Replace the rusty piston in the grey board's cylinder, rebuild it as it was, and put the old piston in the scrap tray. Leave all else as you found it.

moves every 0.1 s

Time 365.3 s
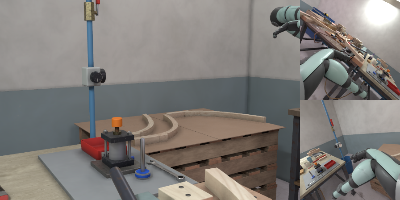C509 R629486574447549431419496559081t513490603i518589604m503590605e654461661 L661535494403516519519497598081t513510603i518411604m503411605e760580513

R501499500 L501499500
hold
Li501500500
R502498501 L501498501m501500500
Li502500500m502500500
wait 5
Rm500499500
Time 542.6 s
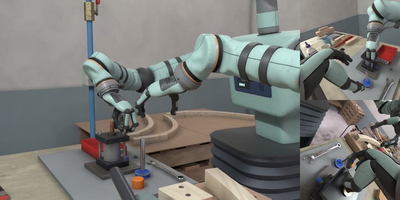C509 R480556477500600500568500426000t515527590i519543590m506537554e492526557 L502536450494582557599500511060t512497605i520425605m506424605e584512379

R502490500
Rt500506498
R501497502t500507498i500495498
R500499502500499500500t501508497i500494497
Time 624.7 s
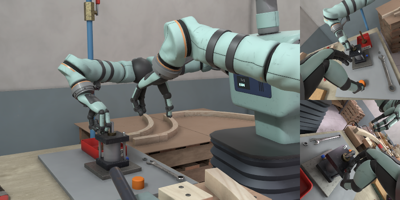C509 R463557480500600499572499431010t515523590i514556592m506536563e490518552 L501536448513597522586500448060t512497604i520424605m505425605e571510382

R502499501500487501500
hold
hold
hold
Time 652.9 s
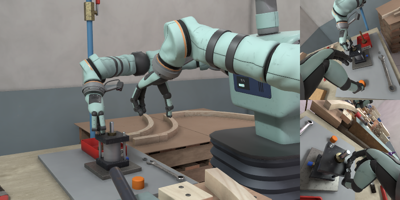C509 R462558480500600501503502400003t513526590i522546592m506537557e488511570 L501536449513597522586500448060t512497604i520424605m505425605e571510382

R502498502499540500500
R502498502500540500500
R501499502500541500500t504508497m500500498
R501499502500541500500
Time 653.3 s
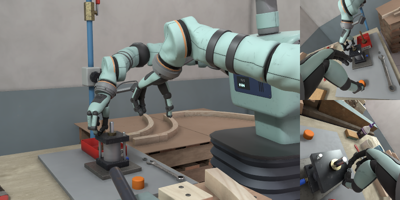C509 R462558481500600501452501412003t513527590i519547592m506537555e488503573 L501536449513597522586500448060t512497604i520424605m505425605e571510382

R501498502500540500500
R502498502500537501500m500501499
R502499502500529501500
R502498502500521500500t502506498i499492495
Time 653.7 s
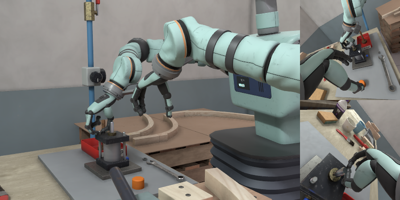C509 R462558481500600500410500456003t515527590i518547592m506538553e488500566 L501536449513597522586500448060t512497604i520424605m505425605e571510382

R502498502500511500500t500502499i499497498
Rt499499500i501500500m500499501
Rt500498500i501501500
Rt500497500i501502500
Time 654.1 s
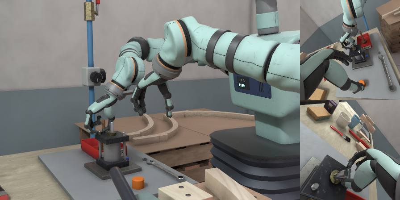C509 R462558481500600500406500465005t514526590i519549593m506537554e488499564 L501536449513597522586500448060t512497604i520424605m505425605e571510382

Rt500497500i500502499
R501499500t500495500i500507499m500500502
Rt500498500i497508499m500500505
Rt500500501i497505499m500500505
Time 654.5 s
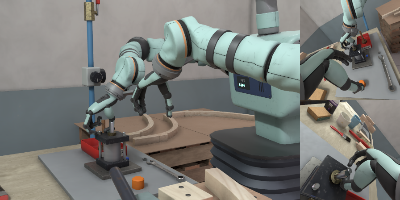C509 R463558481500600500407500465012t514521590i519555592m506537556e488499564 L501536449513597522586500448060t512497604i520424605m505425605e571510382

Rt500502500i497501500m500500505
R501498501500499500500i498499500m500500504
R501498501500492500500
R501497501500482500500
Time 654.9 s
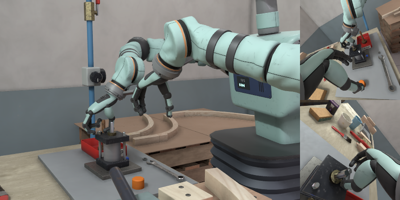C509 R463558481500600500408501460011t514523590i515556592m506536562e488499565 L501536448513597522586500448060t512497604i520424605m505425605e571510382

R500496501500470500500i499500500
R500497501500460500500
R501497501499455500500
R501497500499453500500
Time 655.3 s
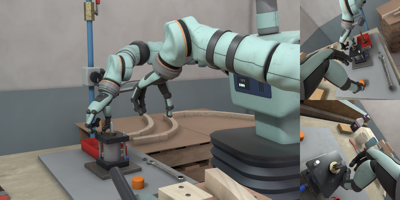C509 R463557481500600501444501417010t514523590i514556592m506536562e488503573 L501536449513597522586500448060t512497604i520424605m505425605e571510382

R500498500499452500500
R501498499499451500500
R501499500499451500500
R502500500500452500500
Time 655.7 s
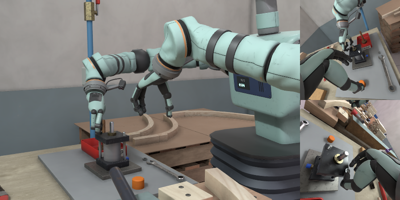C509 R462557481500600501513501401010t514523590i514556592m506536562e488511569 L501536449513597522586500448060t512497604i520424605m505425605e571510382

R503500500500453500500
R503500500499457500500
R503500500499465500500
R503500500500475501500
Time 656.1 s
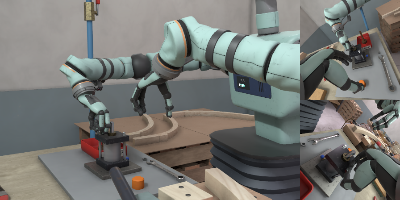C509 R463558480501600499569499428010t514523590i514556592m506536562e489514553 L501536449513597522586500448060t512497604i520424605m505425605e571510382

R502499501501487501500
hold
R501499502
hold
